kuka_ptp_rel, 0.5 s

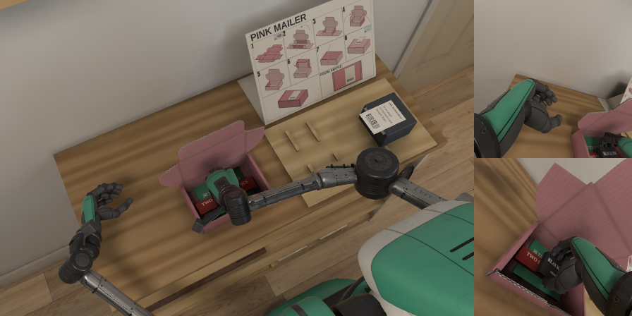R joints 82 -12 -90 69 32 -88 76, 513 180 861, 8 -17 -98, 100 6 7, 47, tips 15 16 125, 21 78 126, 4 78 125, -13 76 122, -27 75 109. L joints 30 36 24 79 78 -77 15, 578 418 971, 23 -83 -50, -96 -27 0, 28, tips 15 -25 124, 21 -68 125, 4 -69 125, -12 -69 122, -27 -71 109. Torso joints 227. Base. Camera 90 361 2004, 39 -21 -90, -45 -89 1

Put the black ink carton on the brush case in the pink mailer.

R: PTP_REL {A1 -0.78, A2 -0.21, A3 -0.54, A4 -0.69, A5 -0.60, A6 0.73, A7 0.28}
R: GRIP(32.5)
L: GRIP(28.0)
